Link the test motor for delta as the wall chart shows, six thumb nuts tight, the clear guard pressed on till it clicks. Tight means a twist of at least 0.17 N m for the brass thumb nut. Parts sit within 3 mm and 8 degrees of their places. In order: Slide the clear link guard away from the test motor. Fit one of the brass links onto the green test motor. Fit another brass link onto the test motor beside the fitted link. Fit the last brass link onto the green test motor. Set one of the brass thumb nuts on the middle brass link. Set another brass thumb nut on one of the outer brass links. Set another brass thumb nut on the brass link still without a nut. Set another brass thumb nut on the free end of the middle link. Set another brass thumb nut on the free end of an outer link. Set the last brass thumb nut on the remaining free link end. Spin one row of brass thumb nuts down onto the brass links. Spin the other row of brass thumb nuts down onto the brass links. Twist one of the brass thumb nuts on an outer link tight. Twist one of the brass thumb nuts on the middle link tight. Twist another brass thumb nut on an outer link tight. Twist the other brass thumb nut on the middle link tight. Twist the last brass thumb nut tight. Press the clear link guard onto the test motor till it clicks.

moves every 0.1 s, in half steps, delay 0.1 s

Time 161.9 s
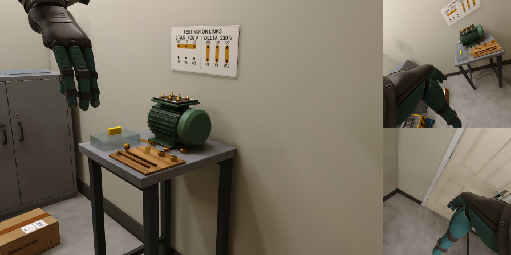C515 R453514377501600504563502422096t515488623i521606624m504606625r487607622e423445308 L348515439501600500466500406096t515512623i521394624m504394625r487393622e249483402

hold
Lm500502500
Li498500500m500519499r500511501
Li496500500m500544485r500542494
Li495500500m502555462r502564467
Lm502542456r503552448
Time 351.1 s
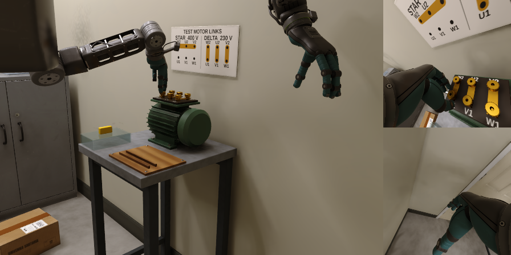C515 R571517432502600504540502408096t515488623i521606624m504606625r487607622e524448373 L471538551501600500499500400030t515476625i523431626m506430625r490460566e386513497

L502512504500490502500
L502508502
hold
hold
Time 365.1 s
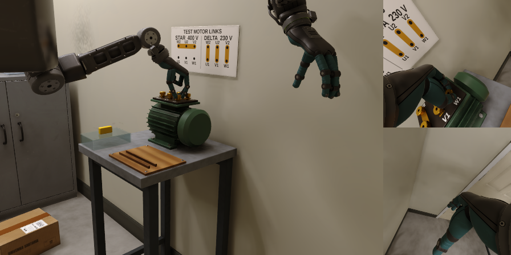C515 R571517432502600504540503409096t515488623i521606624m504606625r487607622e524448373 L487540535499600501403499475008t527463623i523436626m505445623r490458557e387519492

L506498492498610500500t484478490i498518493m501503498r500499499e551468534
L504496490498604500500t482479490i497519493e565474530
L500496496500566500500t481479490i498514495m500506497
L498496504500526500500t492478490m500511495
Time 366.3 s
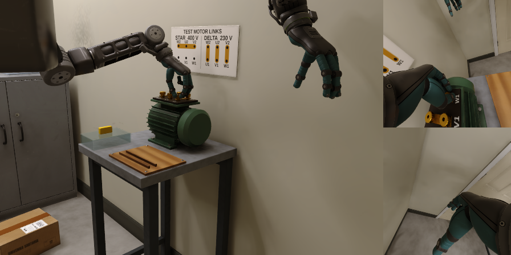C515 R571517431502600504540502408096t515488623i521606624m504606625r487607622e524448373 L488539533500600500404500529017t523467623i524436625m506434625r490459562e393513499

L508480510500430500500i500497500m500497500
L514490509500416500500t499502500
L519494515500402500500t502497500m500501500e507522484
L521494519500392500500e533528483
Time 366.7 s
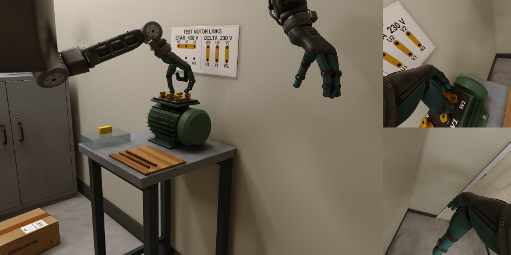C515 R571517432502600504540502408096t515488623i521606624m504606625r487607622e524448373 L489535536499600500403499475035t513480624i524430625m506429625r490460566e389514497

L523498521502388500500e555530484
L523502519502388500500
L521504517502396498500
L519506515502408500500
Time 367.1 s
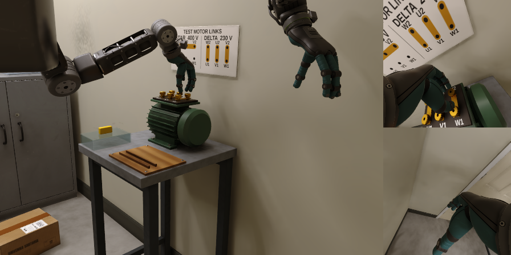C515 R571517432502600504540502408096t515488623i521606624m504606625r487607622e524448373 L494535540500600500451500413032t515477624i524430625m506430625r490460566e399520493

L510516510500430502500
L504524504500452502500
L500522500500476502500
L500512498
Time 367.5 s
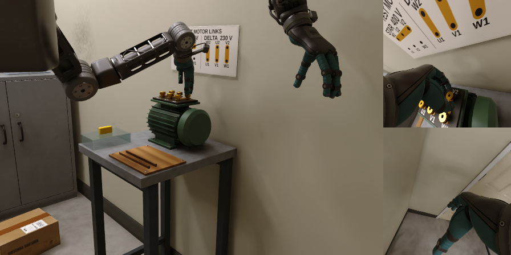C515 R571517432502600504540502408096t515488623i521606624m504606625r487607622e524448373 L496539542500600500495500400032t515477624i524430625m506430625r490460566e413523490

L500504500
hold
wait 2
Lt500496500i500504500m500505500
hold
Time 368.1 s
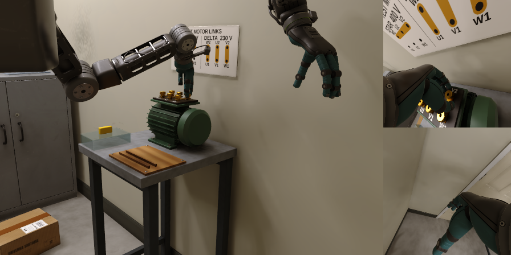C515 R571517432502600504540502408096t515488623i521606624m504606625r487607622e524448373 L496539542500600500496500400032t515477624i524430625m506430625r490460566e414523490

Lt500496500i500504500m500505500
Lt500496500i499504500m500505500
Li500504500m500505500
Lt500496500i500504500m500505500
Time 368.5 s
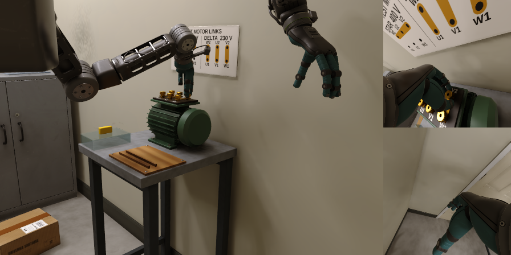C515 R571517432502600504540503408096t515488623i521606624m504606625r487607622e524448373 L496539542500600500496500400022t515472624i524435625m506436625r490460566e414523490

Lt500496500i500504500m499500500
Lt500501500i500504500m500499499
Li500502500
Lt501489497i499504499m500507498r500500499
Lt502480494i498508497m499511497r500500497
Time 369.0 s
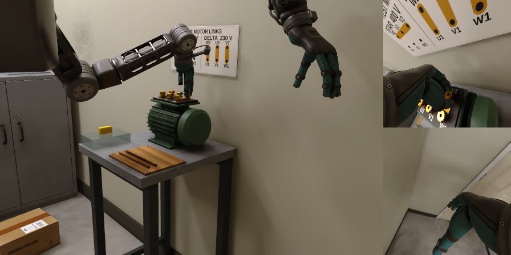C515 R571517432502600504540503408096t515488623i521606624m504606625r487607622e524448373 L496539542500600500496500400018t515471624i524439626m506437625r490460566e414523490

Lt501486496i499505498m500507498
L500500500500524500500t501485496i499507498m500508497r500500497
L500502500500566500500t501482494i498508497m500509496r500500497
L498502500500596500500t501481494i498509497
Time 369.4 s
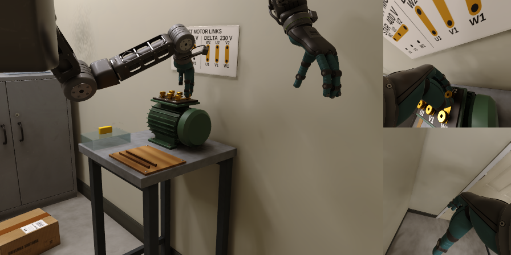C515 R571517432502600504540502408096t515488623i521606624m504606625r487607622e524448373 L496539542499600500483500401014t516469624i524440625m506440625r490460562e413523490

L500502500500606500500t499479492m500509496r500500497
L502502498498610500500t498477491i498513495m500509496r500499497
L502500496498610500500t497475490i498516494
L504500496498608498500r500499498
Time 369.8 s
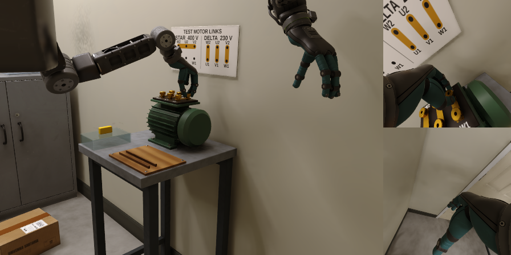C515 R571517432502600504540503408096t515488623i521606624m504606625r487607622e524448373 L495540542499600501419499441011t522466623i523437626m506444624r490459558e398519495

L504498496498610498500t491477491i498518494r500499498
L504498494498610500500t488478491i498518493
L504498492498610500500t485479491i498519493r500499499
L502498490498588500500t482479491i497520492m500502498r500498499
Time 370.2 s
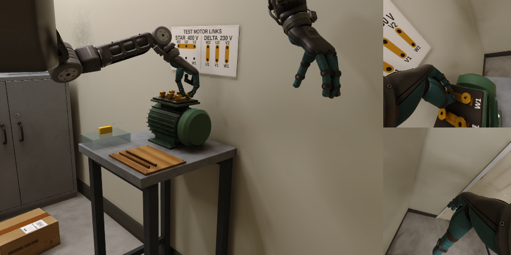C515 R571517432502600504540503408096t515488623i521606624m504606625r487607622e524448373 L496540543500600501401500515007t528464623i524436626m505448623r490458556e398511501

L502496490498548500500
Lt486478490m501499500
hold
Lt501481493i497525491m501501500
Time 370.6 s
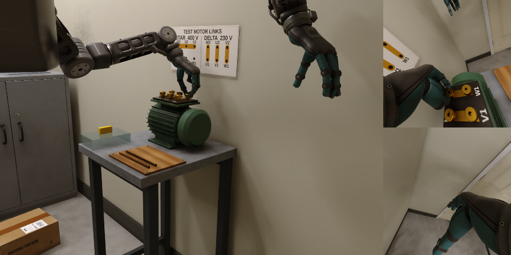C515 R572517432502600504540503408096t515488623i521606624m504606625r487607622e524448373 L496540543501600501410501543003t507460621i524435626m506449622r490456555e407507503

L494500488500496502500t504493498i499511497m500503499
L490500494500484502500t505510504i500494501m499503498
L488502500500472504500t505514505i500488502m499502498
L490502498498466504500t505516505i501488502m499501498
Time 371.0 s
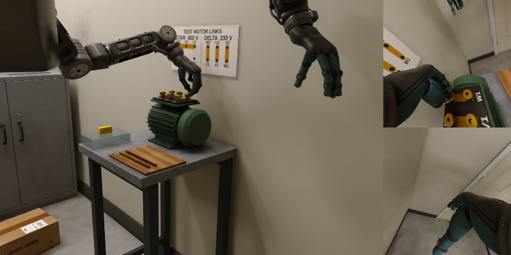C515 R572516432502600504540503408096t515488623i521606624m504606625r487607622e524448373 L497539542502600501407501537000t505452617i524440625m506444624r490456555e405508503

L494498496498458502500t506520505i500488500m499491499r500501502
L494488496498450502500t508522505i500496500m500487500r500503506
L492484500500438502500t509520504m501487502r500503506
L490484510500422500500t505509502i500502500r500502507e466512489
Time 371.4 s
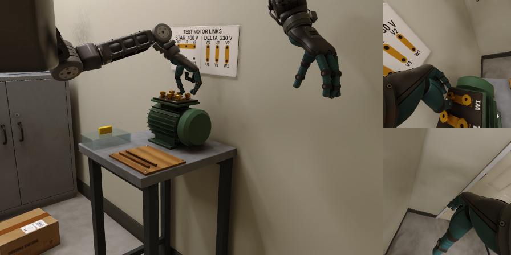C515 R571517432502600504540503408096t515488623i521606624m504606625r487607622e524448373 L496537542500600500400500505028t512474624i524428626m505434624r490459559e399509502

L485490517500408500500t502500500r500501505e473516485
L481496519500398500500e487520484
L481498521500390500500t499497500r500500502
L481502523500388498500
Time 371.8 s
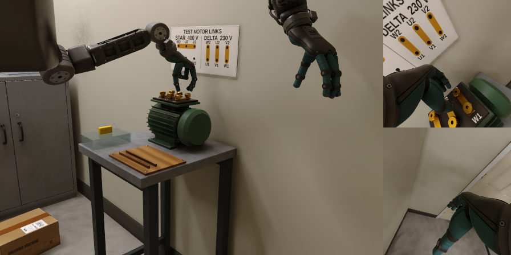C515 R571517432502600504540503408096t515488623i521606624m504606625r487607622e524448373 L492535546500600500420500440033t516478624i524429626m506430625r490460565e393512499

L483502521502392498500
L483506519500400500500
L489512514500418502500
L496524506500442502500
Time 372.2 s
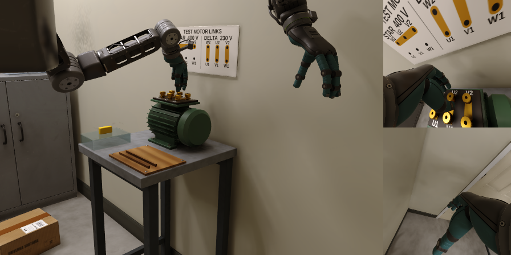C515 R571517432502600504540502408096t515488623i521606624m504606625r487607622e524448373 L488536550501600500483500401032t515477625i524429626m506430625r490460566e401517496

L500526500500466502500
L500516498500484502500
L498506500
L500502500500500500500
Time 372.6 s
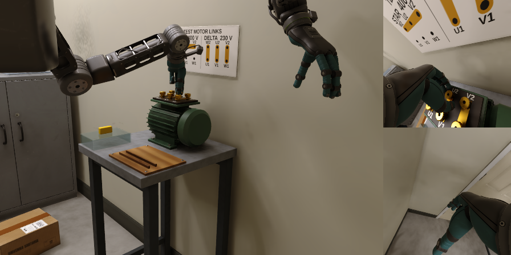C515 R571517432502600504540502408096t515488623i521606624m504606625r487607622e524448373 L488540550500600500505500400032t515477625i524429626m506430625r490460566e408520494

L500502500
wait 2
Lt500494500i500506500m500504501
hold
Lt500494500i500506500m500505500
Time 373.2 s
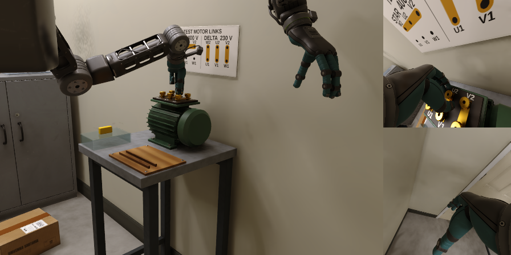C515 R571517432502600504540503408096t515488623i521606624m504606625r487607622e524448373 L488540550500600500505500400030t515476625i524431626m506430625r490460566e408520494

Lt500495500i500507500m500506500
Lt500495500i500506500m500506500
Lt500500499i500507500m500506500
Li499502499m500506499
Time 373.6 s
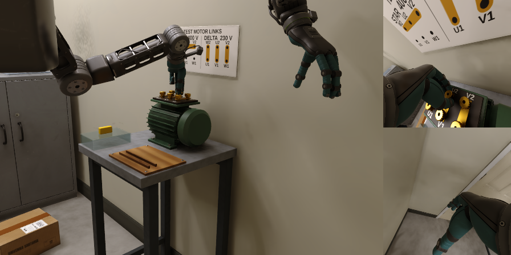C515 R571517432502600504540502408096t515488623i521606624m504606625r487607622e524448373 L488540550500600500505500400018t515470625i524438626m506438626r490460566e408520494

Lt501492498i499505498m500503498
Lt502480495i498509497m499506497r500500498
Lt503470490i498514495m499510495r500500497
L500500500500524500500t504469488i497516494m499513494
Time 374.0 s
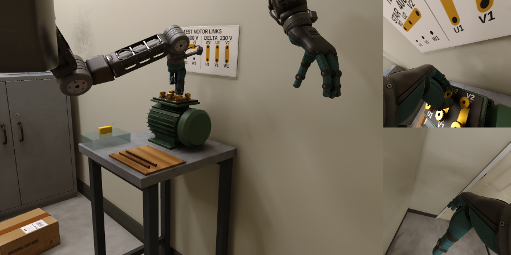C515 R571517432502600504540502408096t515488623i521606624m504606625r487607622e524448373 L488540550500600500505500400014t514469624i524440626m506440625r490460565e408520494

L500500502500566500500r500500497
L500500502500598500500t504474490i497515494m500511495r500500497
L500500500500608500500t501476491i497514495m500508496
L502500500498606500500t498474490i497517494r500500497
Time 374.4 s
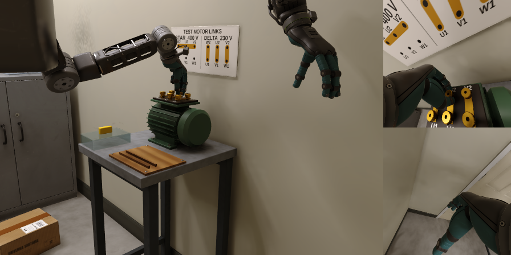C515 R571517432502600504540503408096t515488623i521606624m504606625r487607622e524448373 L488540551500600500455500410011t520467624i525439626m506443624r490460561e398518496

L502500500498606500500t495472489i496518493m500508496
L502498498500604500500i496519493r500499497
L502498498500602498500t491474489i496520492m500506497
L502498496498600500500t488475489r500499498e529468525
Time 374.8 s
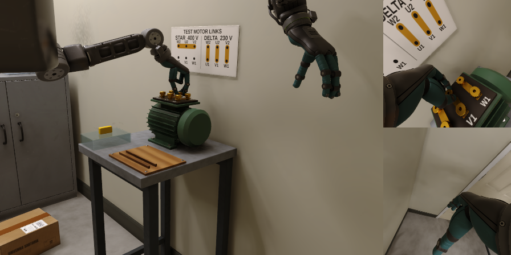C515 R571517432502600504540503408096t515488623i521606624m504606625r487607622e524448373 L488540551499600501406499466008t525465624i523437627m505446623r490459558e389510500

L502498496498602500500t486476489i497523491m500504498r500499499
L502498494500596500500t484476489m501503498r500499499
L502498494500562500500
L500496492t480478490i499522492m501500499r500499499
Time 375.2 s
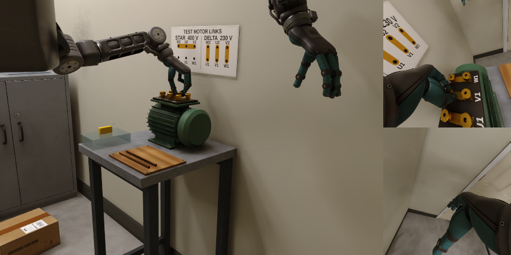C515 R572517432502600504540503408096t515488623i521606624m504606625r487607622e524448373 L488540551500600501405500531005t528463623i522436627m505449623r490458556e398505504

hold
hold
L500496492500492500500t491485494i496517494m501500500
L502498492498480500500t495497499i496505499m500501500
